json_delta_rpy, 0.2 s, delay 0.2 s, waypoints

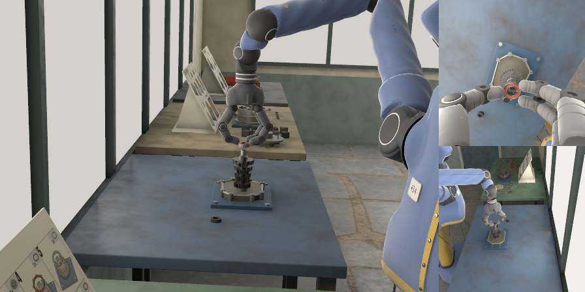R 409 -588 158, 0 1 -100, -100 -4 0, 24, tips 0 -25 159, 15 21 160, -15 22 160. Base. Camera 868 1188 567, -21 -95 -22, -98 21 3

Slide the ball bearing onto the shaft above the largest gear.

{"arm": {"position": {"x": -0.1, "y": 0.2, "z": -20.2}, "rotation": {"roll": -0.1, "pitch": 0.5, "yaw": 0.0}, "grip": 0.06, "thumb": {"thumb_x": 0.0, "thumb_y": 6.9, "thumb_z": -3.2}, "index": {"index_x": 0.0, "index_y": -3.9, "index_z": -2.1}, "middle": {"middle_x": 0.0, "middle_y": -7.0, "middle_z": -3.0}}, "base": {"forward": 0.0, "left": 0.4, "turn_left": 0.0}}
